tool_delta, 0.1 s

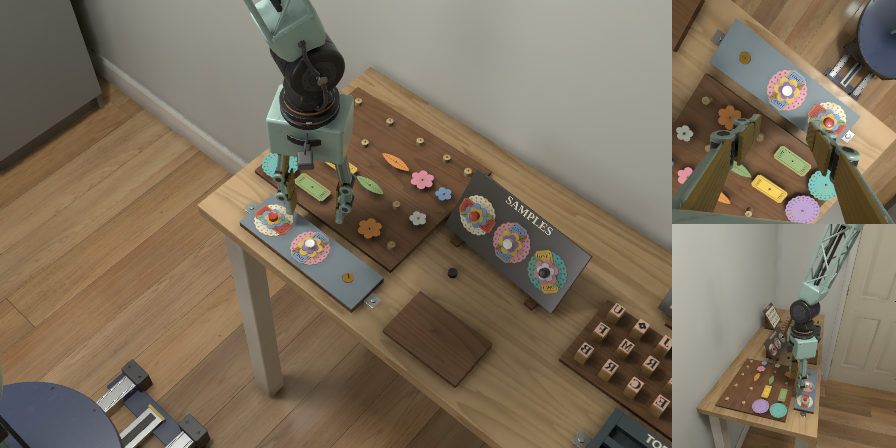R -48 1118 844, 0 100 -1, -97 1 23, 76. Base. Camera 1185, -1 81 58, 100 1 0

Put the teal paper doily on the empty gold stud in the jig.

R459535499499499488500 B500500500
